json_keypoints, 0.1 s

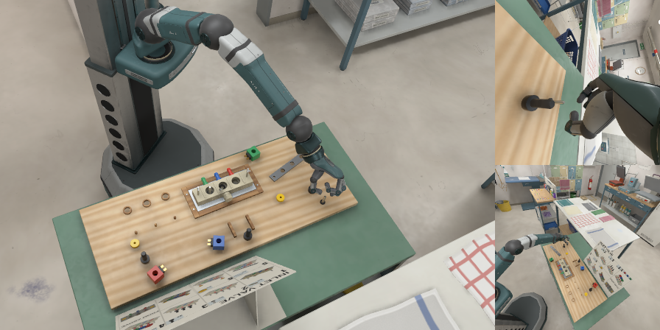R 808 -242 80, 20 -52 -83, 95 31 4, 12, tips 17 28 106, 17 66 108, 6 44 74. Base. Camera 791 -979 1264, -17 51 -84, 90 44 8
{"arm": {"points": [783.3, -179.6, 180.2, 792.6, -246.6, 79.9, 822.8, -236.5, 81.0], "thumb": [17.3, 27.8, 106.4], "index": [17.5, 65.8, 108.1], "middle": [6.5, 43.6, 74.4]}, "base": [0.0, 0.0, 0.000]}

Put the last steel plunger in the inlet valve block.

{"arm": {"points": [788.8, -173.2, 174.0, 799.7, -239.9, 73.6, 829.6, -229.7, 75.0], "thumb": [17.3, 27.4, 106.4], "index": [17.4, 65.8, 108.0], "middle": [5.7, 43.7, 74.2]}}
